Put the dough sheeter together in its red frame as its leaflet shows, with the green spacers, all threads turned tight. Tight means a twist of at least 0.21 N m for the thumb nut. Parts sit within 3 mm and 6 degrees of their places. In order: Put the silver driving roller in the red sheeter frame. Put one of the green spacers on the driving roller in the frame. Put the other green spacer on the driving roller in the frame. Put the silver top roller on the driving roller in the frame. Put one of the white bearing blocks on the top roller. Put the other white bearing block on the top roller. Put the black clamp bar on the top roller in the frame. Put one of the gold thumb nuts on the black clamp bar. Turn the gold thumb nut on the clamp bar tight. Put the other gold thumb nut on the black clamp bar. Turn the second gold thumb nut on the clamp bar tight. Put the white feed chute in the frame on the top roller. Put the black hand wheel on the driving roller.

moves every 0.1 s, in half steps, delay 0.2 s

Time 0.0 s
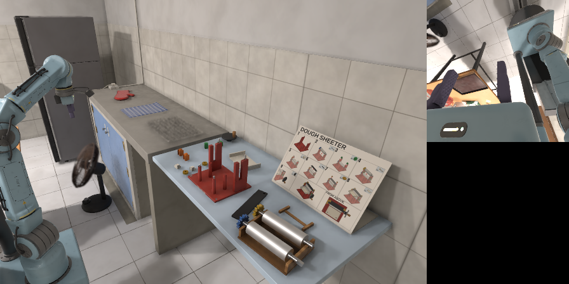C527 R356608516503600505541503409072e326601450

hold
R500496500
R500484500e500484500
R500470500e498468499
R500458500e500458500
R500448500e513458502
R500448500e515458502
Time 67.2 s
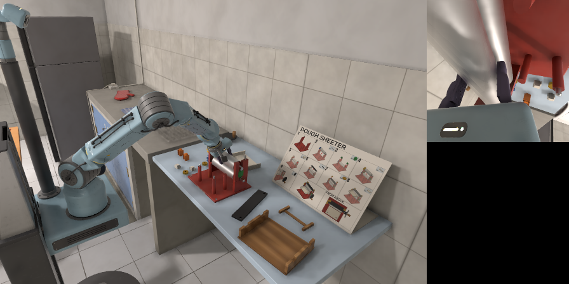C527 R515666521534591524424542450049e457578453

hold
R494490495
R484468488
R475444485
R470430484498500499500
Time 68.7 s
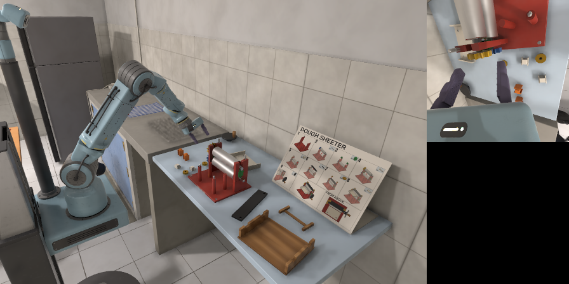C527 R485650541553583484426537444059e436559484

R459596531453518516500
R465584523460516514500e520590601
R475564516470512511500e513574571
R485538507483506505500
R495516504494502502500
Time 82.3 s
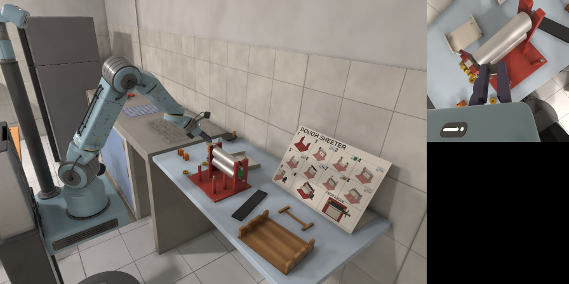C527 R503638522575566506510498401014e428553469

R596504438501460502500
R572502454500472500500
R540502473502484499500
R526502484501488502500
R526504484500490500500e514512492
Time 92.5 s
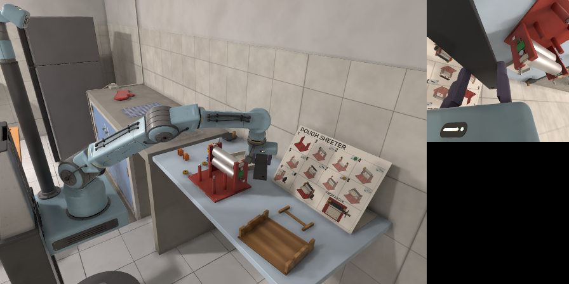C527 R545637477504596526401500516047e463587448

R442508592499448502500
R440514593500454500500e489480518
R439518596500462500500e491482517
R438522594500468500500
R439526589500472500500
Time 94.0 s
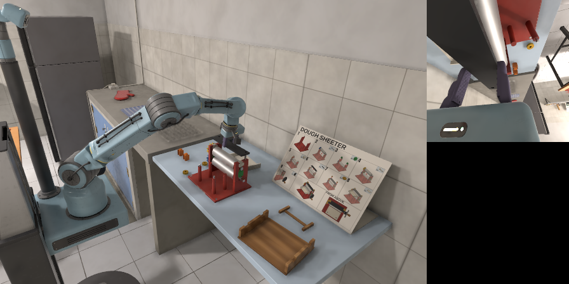C527 R518644521485597521417499445047e461582463

hold
hold
hold
hold
R500506500502500499500
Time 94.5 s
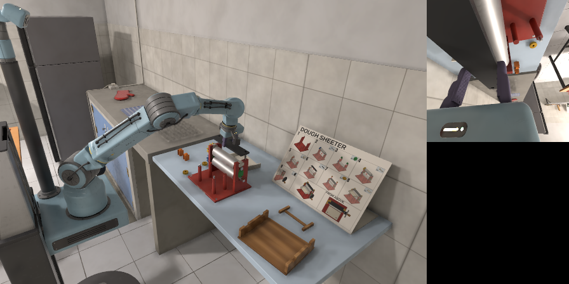C527 R517644523488596524417503445047e461581462

R501512502
R500514500
R500512500
R500508500
hold
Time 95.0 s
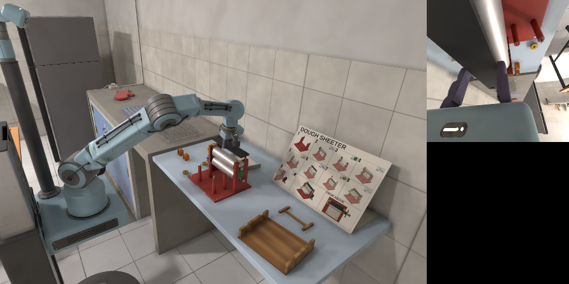C527 R517647523488596525417504445047e461582461

hold
hold
R500508500
R500518500
R500522500
R500520500
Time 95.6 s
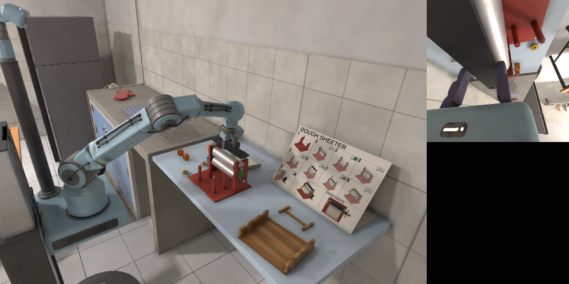C527 R517649523488596525417504445047e462583461

R500516500
hold
hold
R501508498
R501502498
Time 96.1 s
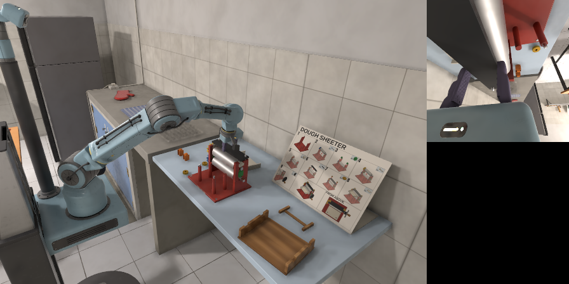C527 R517650523490596526417506445047e462583460

R503502497
hold
hold
R503502503498500499500
R502502506
R500502506e502504501
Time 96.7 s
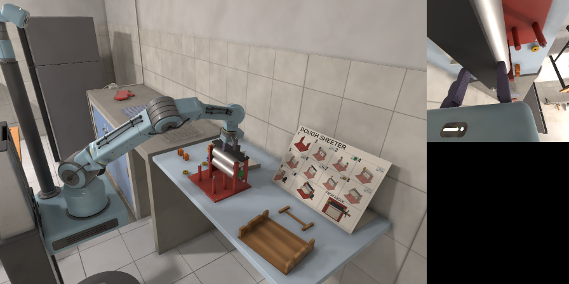C527 R518650523488596526417504445047e462584460

R498502507
R497502503
R496502501
R496504499
R497504497
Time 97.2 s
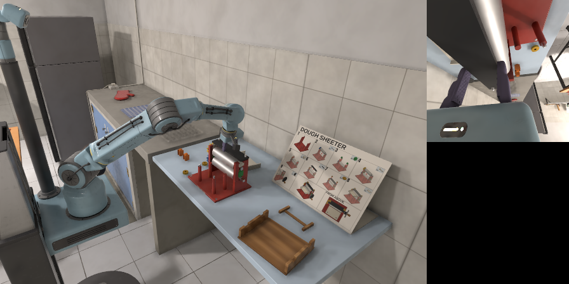C527 R518650523488596526417504445047e462584460

R499502498
R502502499
R502504501
R501506504
R501506502
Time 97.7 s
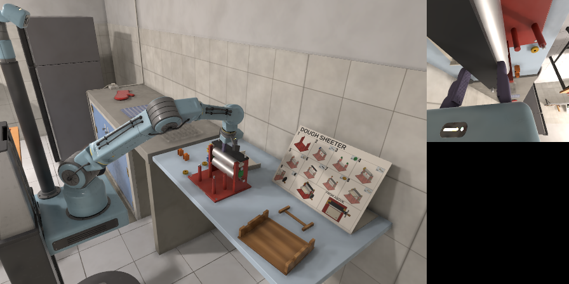C527 R517651522488596525417504445047e462584460

hold
hold
R500504500500500500513
hold
hold
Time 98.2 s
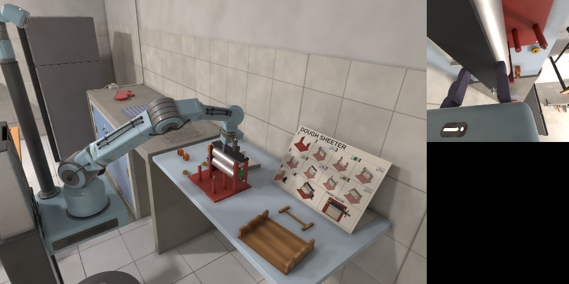C527 R517652523488596525417504445047e463584460

hold
R501486498
R498462494
R486446510507498494500
R463446542516492485500
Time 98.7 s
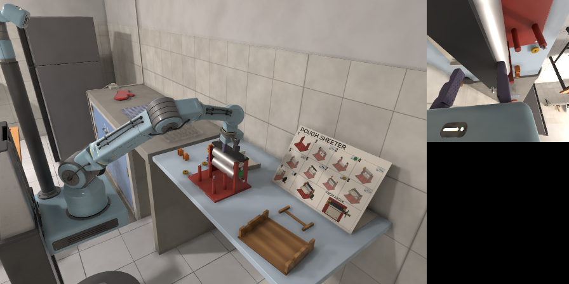C527 R518651522488596525417504445060e463584460

R443460569521486473500e465458475
R435480582521486460500e461456480
R434492587515488454500e450446509
R432496587505488448500
R439510577493490448500e431432583
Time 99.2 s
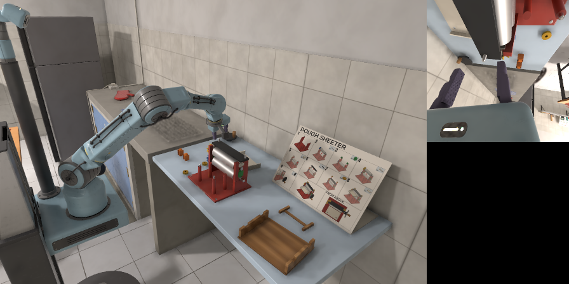C527 R505640537509592538426532440060e454574456

R455536551477492457500e451460594
R470554534464494463500e473488598
R480564525457498469500e485506603
R483566520454500472500e490516607
R486574515452500473500
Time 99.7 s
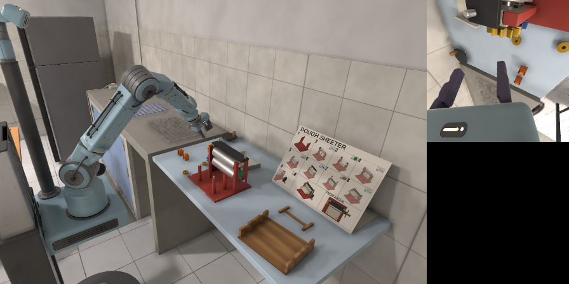C527 R493649553542588523448544426060e441562476

R488578514448498472500
R487582512443500471500
R485582513444500473500
R489570512453500476500
R492554507463500482500
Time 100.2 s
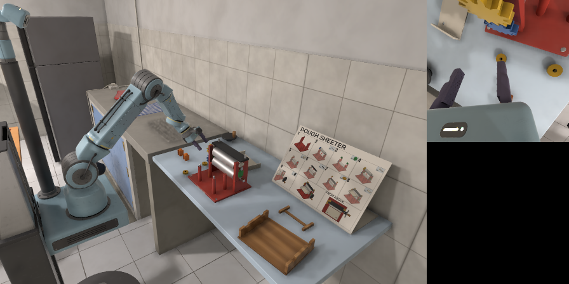C527 R489670557562577484457516411060e439571507

R495532504476502488500
hold
hold
hold
R503512497500500500482
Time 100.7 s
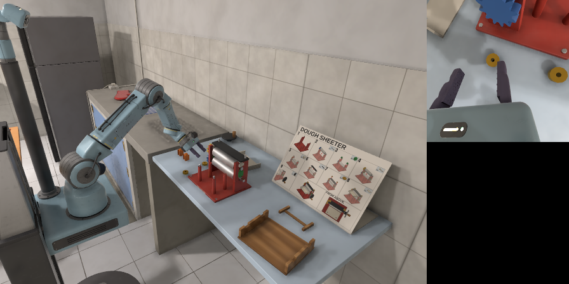C527 R487680559569564467457500410060e436584526

R509526495501502502500
R513534494499502502500
R515534493e521528502
R513530494
R513526496
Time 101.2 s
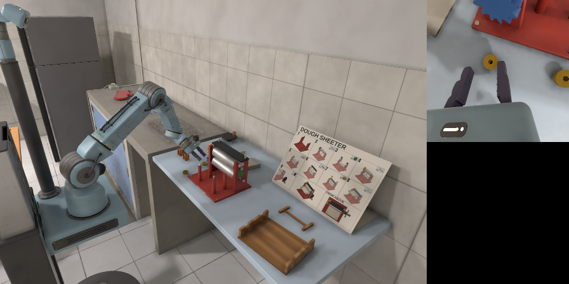C527 R489685558568565466457499410042e438587527

R512522498
R511520497
R508512498
hold
hold
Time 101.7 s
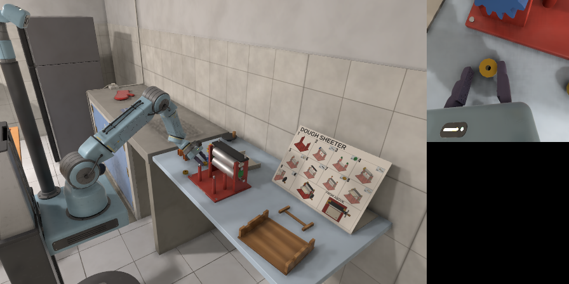C527 R492691557568565466456499410042e442592528

R500500500501500502460
R500500500501500502460
R502500499500500500460
R500500500500500500464
hold
hold
